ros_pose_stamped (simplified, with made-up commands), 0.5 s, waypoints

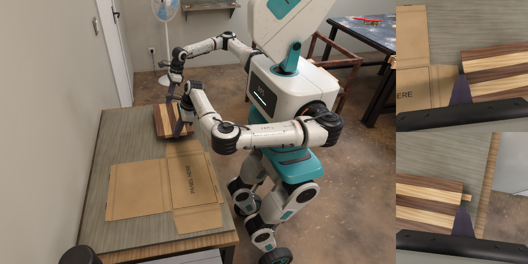R 441 -430 921, 32 10 -94, -1 -99 -11, 0. L 454 -150 921, 31 -13 -94, -8 -99 11, 0. Base. Camera 587 729 1666, -20 -74 -64, -96 27 -1
right_pose: {position: {x: 0.4405, y: -0.4301, z: 0.9211}, orientation: {x: -0.985, y: 0.014, z: -0.161, w: 0.054}}
right_gripper: {position: 0.0000}
left_pose: {position: {x: 0.4543, y: -0.1502, z: 0.9209}, orientation: {x: 0.985, y: -0.030, z: 0.157, w: 0.061}}
left_gripper: {position: 0.0000}
base: {forward: 0.0000, left: 0.0000, turn_left: 0.000}

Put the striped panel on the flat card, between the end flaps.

right_pose: {position: {x: 0.4404, y: -0.3003, z: 0.9200}, orientation: {x: -0.985, y: 0.017, z: -0.161, w: 0.067}}
left_pose: {position: {x: 0.4555, y: -0.0341, z: 0.9198}, orientation: {x: 0.984, y: -0.041, z: 0.157, w: 0.075}}
